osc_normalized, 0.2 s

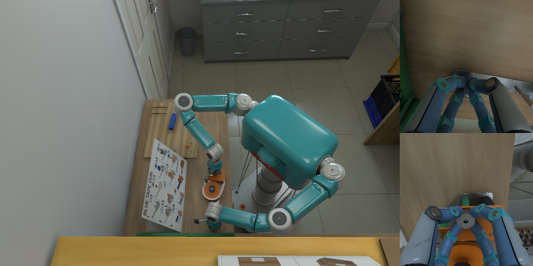R 326 -187 77, -1 0 -100, 4 100 0, 19, tips 0 -16 123, 15 0 123, 0 16 123, -17 0 122. L 523 22 25, 0 0 -100, 20 -98 0, 1, tips 0 8 123, 8 0 123, 0 -6 123, -6 0 123. Camera 773 310 1476, -33 -44 -83, -75 66 -5

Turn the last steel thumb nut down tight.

[0.000, 0.000, 0.000, 0.002, 0.001, -0.706, 0.94, 0.000, 0.000, 0.000, 0.000, 0.000, 0.000, 0.000, 0.000, 0.000, 0.000, 0.000, 0.000, 0.000, 0.000, 0.000, 0.000, 0.000, 0.000, 1.00, 0.000, 0.000, 0.000, 0.000, 0.000, 0.000, 0.000, 0.000, 0.000, 0.000, 0.000, 0.000]
